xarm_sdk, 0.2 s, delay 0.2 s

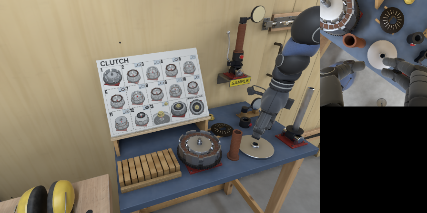R 770 -286 116, 11 5 -99, 43 -90 1, 40, tips 0 -32 159, 15 31 159, -15 31 160. Base. Camera 438 233 535, 80 -33 -50, -41 -91 -6
arm.set_servo_cartesian([770.1, -286.0, 115.7, 179.7, -7.1, 25.5])
arm.set_gripper_position(223)
arm.move_thumb(0.0, -31.9, 158.6)
arm.move_index(15.2, 30.5, 159.5)
arm.move_middle(-15.2, 30.7, 160.1)
base.move(0.0, 0.0, 0.0)

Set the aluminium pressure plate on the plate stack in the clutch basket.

arm.set_servo_cartesian([790.5, -309.6, 84.7, 180.0, -1.7, 25.2])
arm.move_thumb(0.0, -31.4, 158.6)
arm.move_index(15.2, 31.0, 159.6)
arm.move_middle(-15.2, 31.2, 160.0)
base.move(0.1, 0.0, 0.0)
